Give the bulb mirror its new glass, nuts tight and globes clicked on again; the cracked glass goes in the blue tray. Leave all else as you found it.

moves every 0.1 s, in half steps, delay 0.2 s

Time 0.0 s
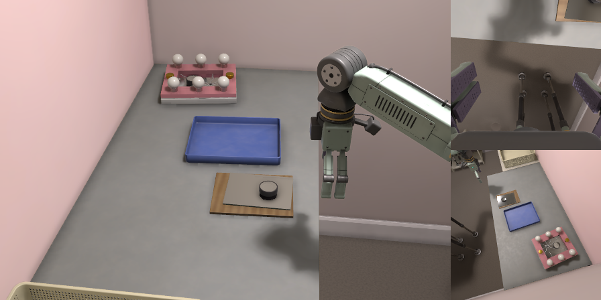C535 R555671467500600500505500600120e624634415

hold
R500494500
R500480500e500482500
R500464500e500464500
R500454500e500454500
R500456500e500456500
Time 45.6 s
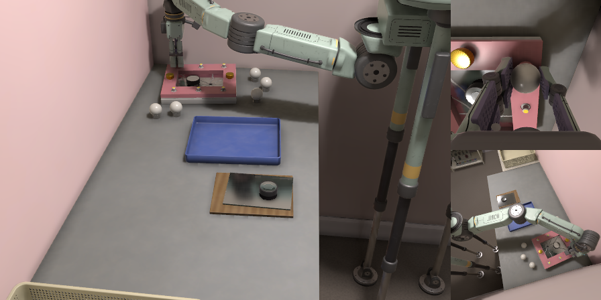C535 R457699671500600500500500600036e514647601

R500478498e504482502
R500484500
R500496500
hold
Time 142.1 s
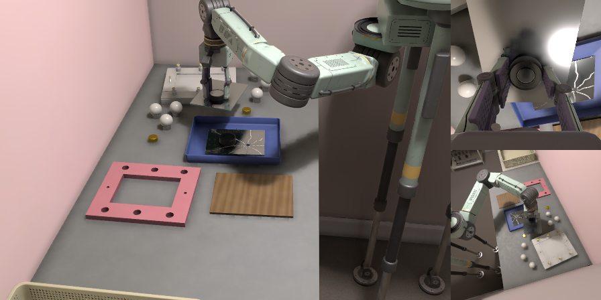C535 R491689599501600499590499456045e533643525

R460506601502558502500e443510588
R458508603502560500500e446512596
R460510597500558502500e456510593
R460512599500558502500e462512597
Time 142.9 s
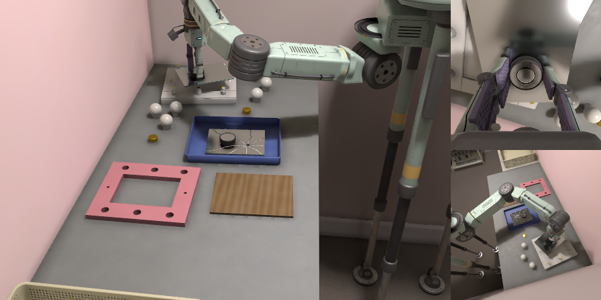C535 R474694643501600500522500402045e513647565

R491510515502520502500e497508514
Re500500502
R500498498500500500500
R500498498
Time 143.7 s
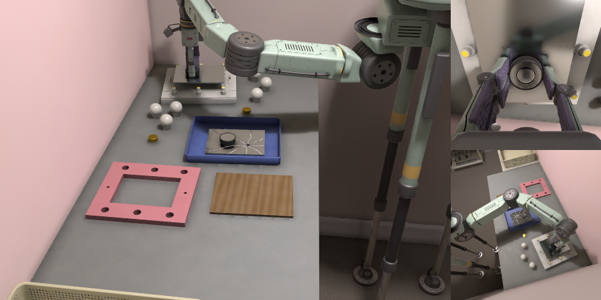C535 R471697650500600500500500400045e512650570

R500524500
R500518500
R500514498
R500510500
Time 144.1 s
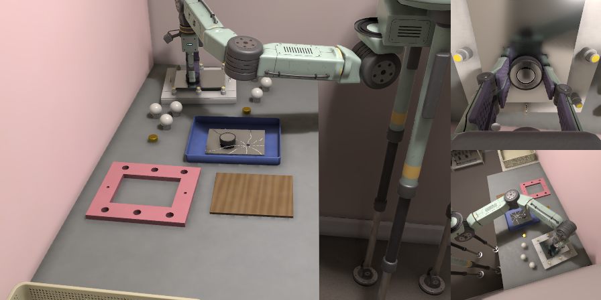C535 R471703650501600500500500400045e512653570

R500508500
hold
hold
R500502500500500502514
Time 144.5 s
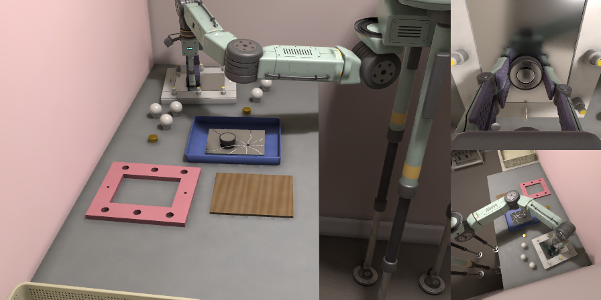C535 R471705649501600500500500400045e512654570

hold
hold
hold
hold
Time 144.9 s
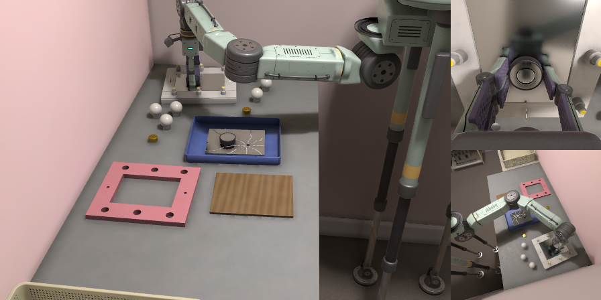C535 R471705649500600500500500400053e512654569

hold
R500496500
R500480500
R498462494500498500500e502476500
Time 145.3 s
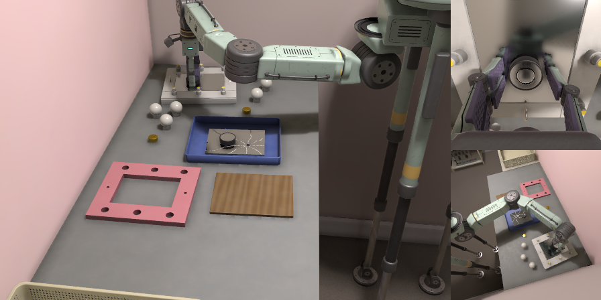C535 R471705649500600500500500400060e512654569

R495458465500482500500e508476471
R490466431500462500505e512480445
R486480405500442498500e518488425
R483488392500428498500e525490416
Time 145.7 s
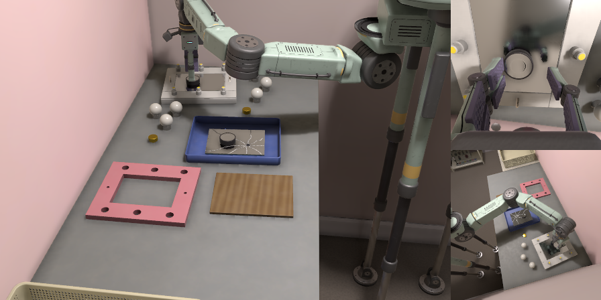C535 R470698644500600500509500400060e512650567

R483494390500424500500e527494420
R483498390500422500500e530496422
R485502390500422500500e534498425
R483502386500420498500e536500429
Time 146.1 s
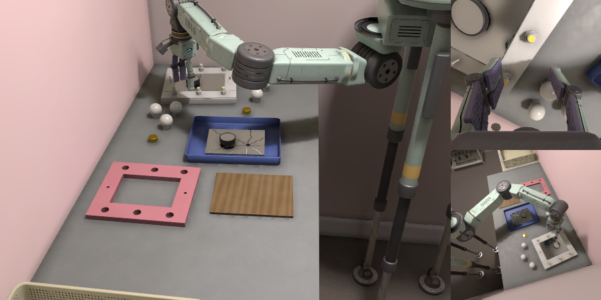C535 R467696621500600500559500419065e517648550

R483504388500422498500e535500437
R483506392498424500500e537498443
R485506392498422500500e536496449
R483506388500420500500e536500451
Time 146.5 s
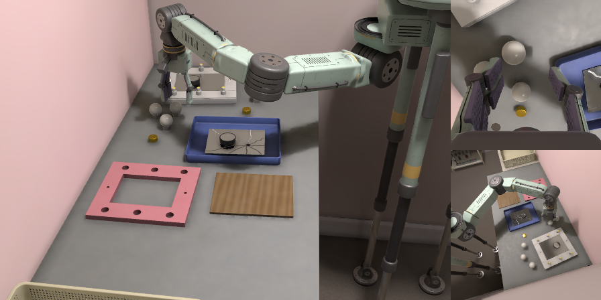C535 R462697594500600501596500473064e527648531

R483506390500424500500e534502457
R483508390500422500500e531500462
R485510392500424500500e531498466
R485510392500424500500e526498472
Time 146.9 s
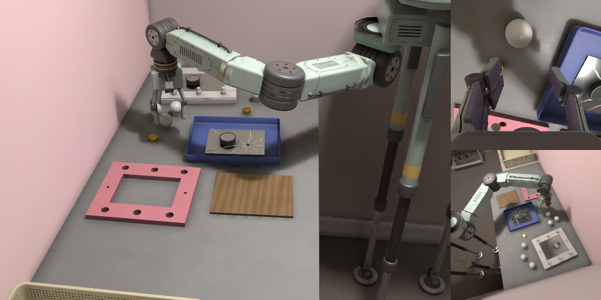C535 R459698570500600501595500533064e535648521

R485512392498422500500e524502476
R483514390498422500500e522504480
R484516398500422500500e515504485
R487516411500426500500e511506489
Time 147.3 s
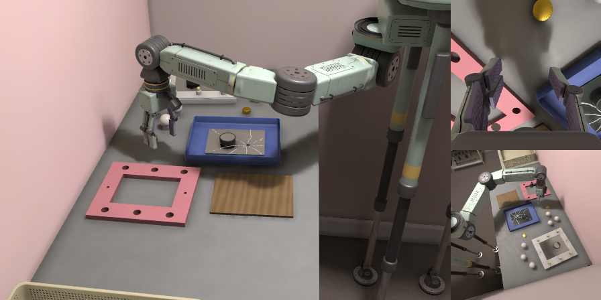C535 R456700549500600500566500575064e539648517

R490516431498434500500e504506494
R494516455498452500500e504506496
R496510478498472502500
hold
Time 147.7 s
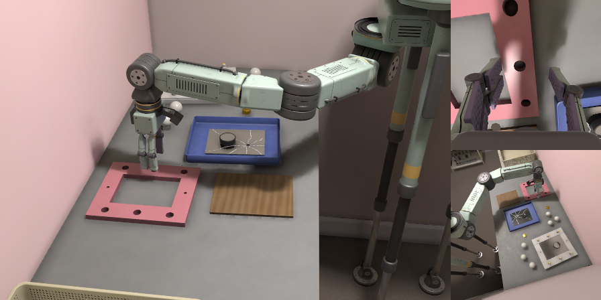C535 R453704531500600500516500599065e542650514

R500498502500500500500
hold
hold
R500522500
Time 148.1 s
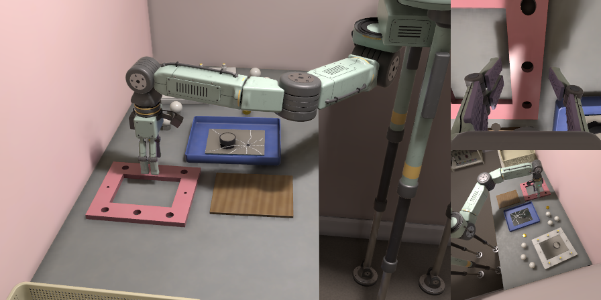C535 R453705530500600500512500599065e542650514

R500542500
R498538500
R498520502
R500508502
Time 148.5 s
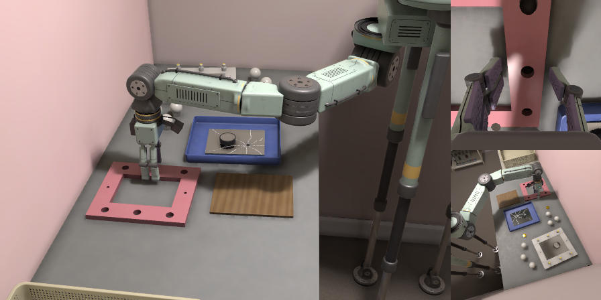C535 R453711530500600500512500599065e542653514

hold
hold
R500498500500500500478
hold
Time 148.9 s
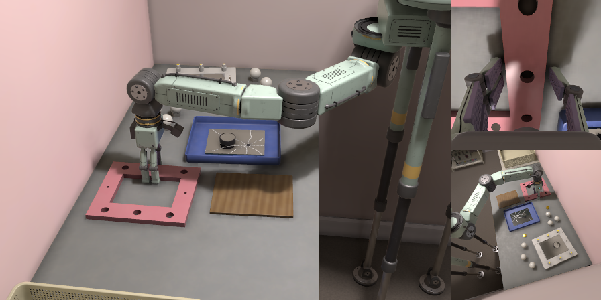C535 R453712530500600500512500599065e542654514

R500500500
hold
hold
hold
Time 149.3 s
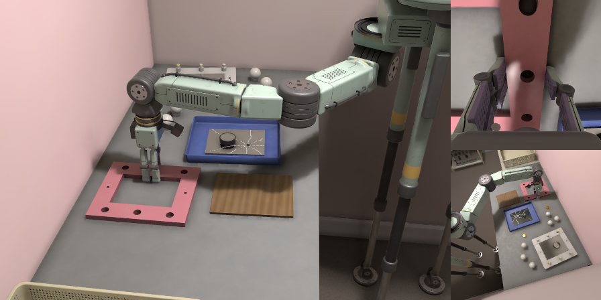C535 R453712530500600500512500599050e542654514

hold
R500500500500500500490
hold
hold
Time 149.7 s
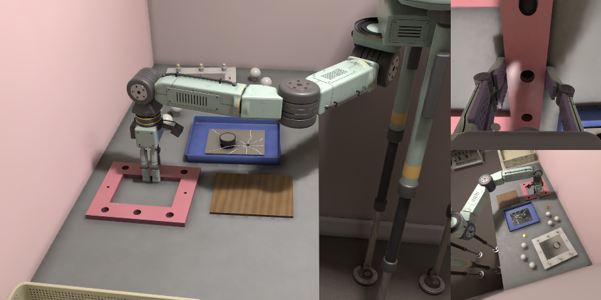C535 R453712530500600500512500599050e542654514

hold
hold
R500482500
R502462506e498478504
R504442522e500464506
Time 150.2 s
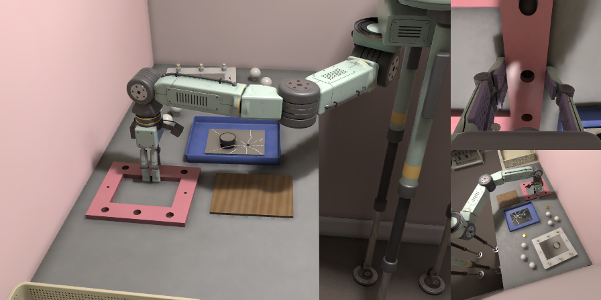C535 R453711530500600500512500599050e542653514

R506434545e497462510
R511440567498498500500e497466512
R513452585e491472515
R516462596498498500500e489478517
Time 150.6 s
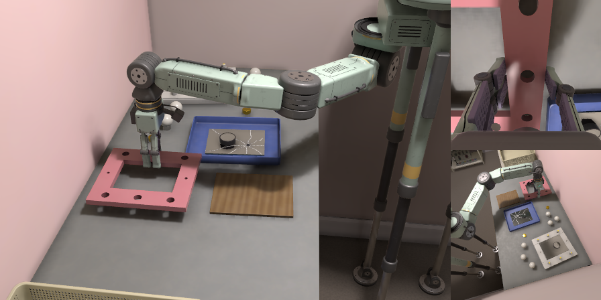C535 R454701535500600500512500599050e542648515

R516472598500498500500e484480521
R516480600500498500500e480486524
R516482600500498500500e478484528
R518486606e475486532
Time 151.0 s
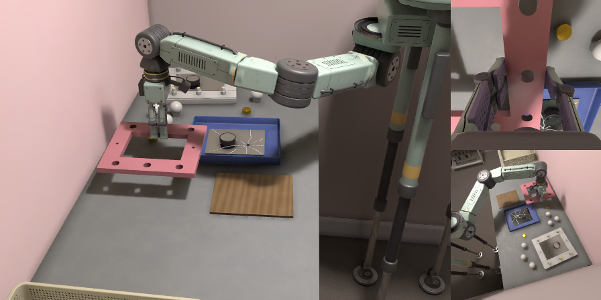C535 R457692557500600500510500600050e538642520

R518490602500498500500e473488534
R518494602e471490538
R518494604500498500500e468490544
R518496604e468494548
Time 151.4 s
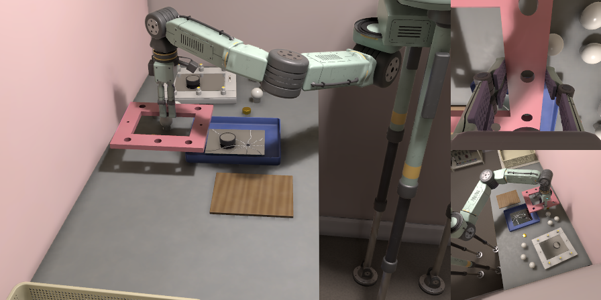C535 R461690580500600500508500600050e532639527

R518498604500498500500e468492552
R516500602e467494556
R516500602498498500500e469494560
R518502600e471496562
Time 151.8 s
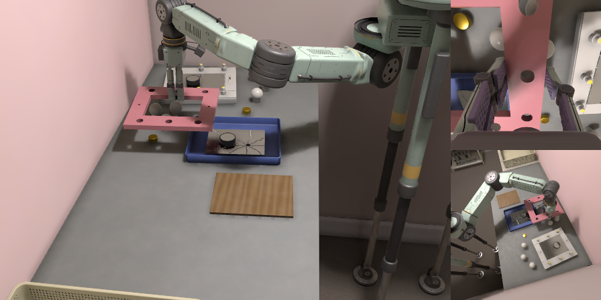C535 R465689603500600500506500600050e525638538

R518502602500498500500e473496566
R518504606500498500500e472500572
R516506602500498500500e476500572
R518508604500498502500e478500576
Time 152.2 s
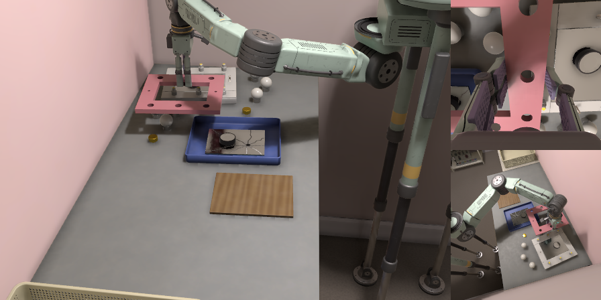C535 R469690625500600500504500600050e519638553

R518508602500496502500e482502577
R518510604e483506585
R518512598498498500500e487508587
R517512592e494508580
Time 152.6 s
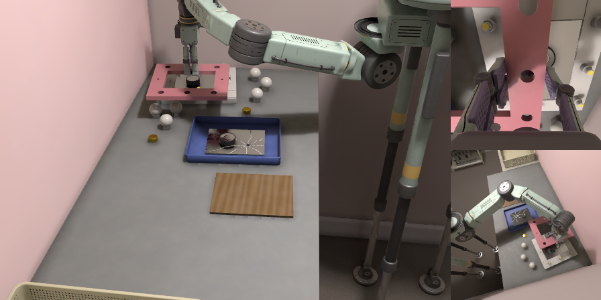C535 R472692648500600500502500600050e514639570

R515514584500498502500e496508572
R509516561e500508552
R507514539500498500500
R503506518
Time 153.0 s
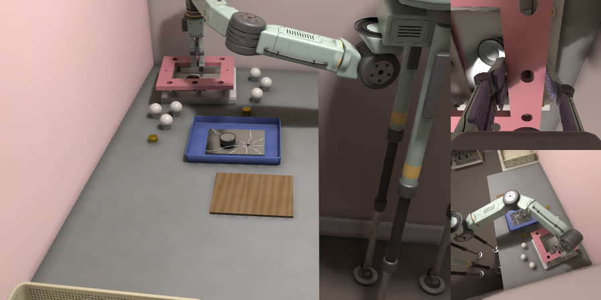C535 R476696667500600500500500600050e513641586

R502500506
hold
hold
R500504498
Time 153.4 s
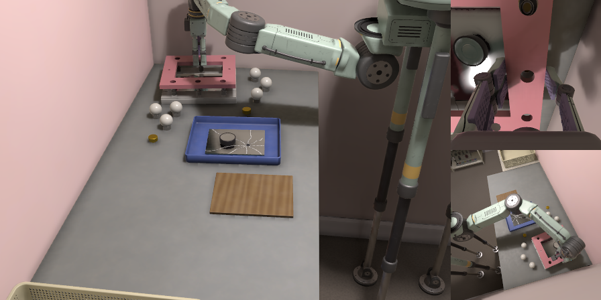C535 R476697671500600500500500600050e513641588

R500510498
R500514500
R500516500
R502518500
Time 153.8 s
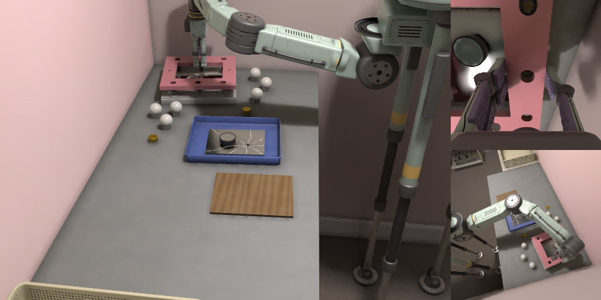C535 R476699670500600500500500600050e513643587

R500518498
R500518498
R500516500498500500500
R500512500
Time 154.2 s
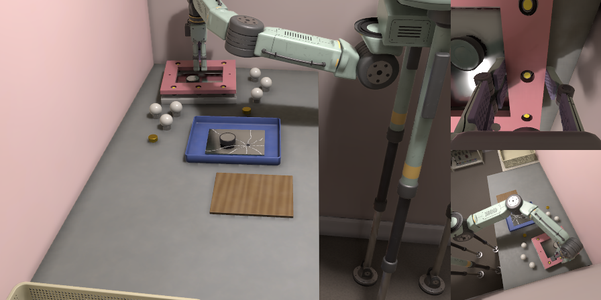C535 R476703670500600500500500600050e512645587

R500508500
hold
hold
R502502500500500500514
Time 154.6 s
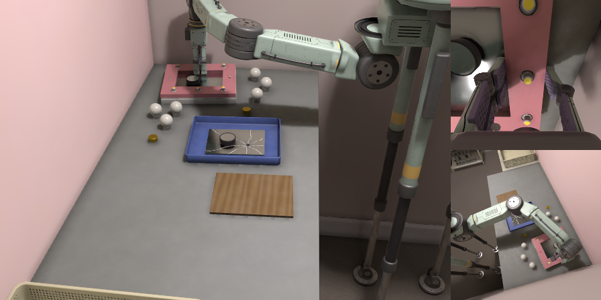C535 R476705670500600500500500600050e512646587

hold
hold
hold
hold
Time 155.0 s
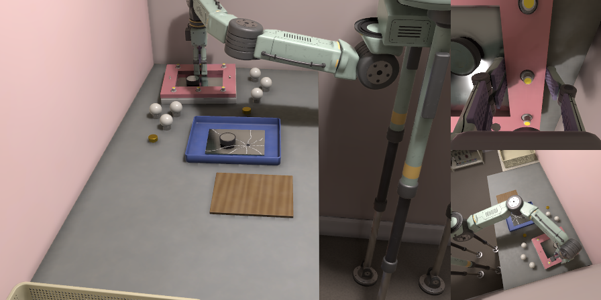C535 R477706670500600500500500600057e512646587

hold
R500496500
R500482500e504482500
R500464498
R512450481500496500500
